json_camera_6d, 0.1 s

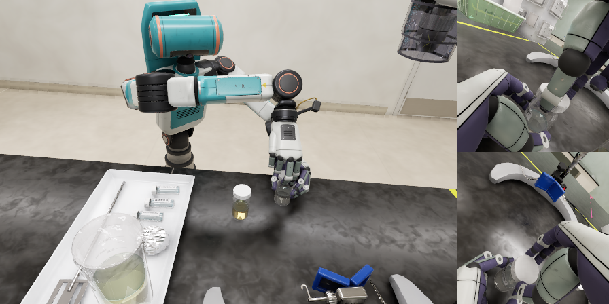R 148 58 725, -5 81 59, 3 59 -81, 36, tips 16 19 122, 23 71 123, 6 69 122, -8 31 75, -17 31 66. L 154 102 759, -48 78 -40, -86 -33 40, 36, tips 15 -18 122, 24 -69 123, 6 -69 123, -8 -28 64, -17 -31 56. Camera 557, 4 -81 -58
{"right": {"position": [0.148, 0.058, 0.725], "rotation": [0.999, 0.021, 0.050, 0.028, 0.587, -0.809], "gripper": 0.036, "thumb": [0.016, 0.019, 0.122], "index": [0.023, 0.071, 0.123], "middle": [0.006, 0.069, 0.122], "ring": [-0.008, 0.031, 0.075], "little": [-0.017, 0.031, 0.066]}, "left": {"position": [0.154, 0.102, 0.759], "rotation": [-0.180, -0.534, -0.826, -0.857, -0.327, 0.398], "gripper": 0.036, "thumb": [0.015, -0.018, 0.122], "index": [0.024, -0.069, 0.123], "middle": [0.006, -0.069, 0.123], "ring": [-0.008, -0.028, 0.064], "little": [-0.017, -0.031, 0.056]}}

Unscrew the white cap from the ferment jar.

{"right": {"position": [0.149, 0.058, 0.726], "rotation": [0.901, -0.226, 0.370, 0.432, 0.545, -0.719], "gripper": 0.021, "thumb": [0.016, 0.034, 0.118], "index": [0.022, 0.063, 0.122], "middle": [0.006, 0.062, 0.120], "ring": [-0.008, 0.030, 0.072], "little": [-0.016, 0.031, 0.062]}, "left": {"position": [0.154, 0.102, 0.760], "rotation": [-0.189, -0.538, -0.822, -0.843, -0.340, 0.417], "gripper": 0.021, "thumb": [0.016, -0.039, 0.117], "index": [0.023, -0.060, 0.121], "middle": [0.006, -0.059, 0.120], "ring": [-0.009, -0.028, 0.063], "little": [-0.016, -0.031, 0.057]}}
